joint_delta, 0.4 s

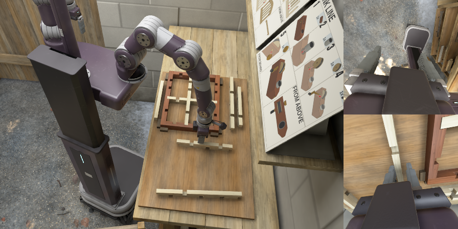R joints 88 35 62 69 3 15 158, 76 -527 80, 1 1 -100, 93 36 2, 28. L joints 27 2 24 132 -1 21 -26, 279 302 301, 0 0 -100, 0 -100 0, 94. Torso joints 914. Base. Camera -745 -743 1302, 57 26 -78, 44 -90 2

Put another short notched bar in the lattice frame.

R510511498492490498518500 L500500500500498499502500 B500500500
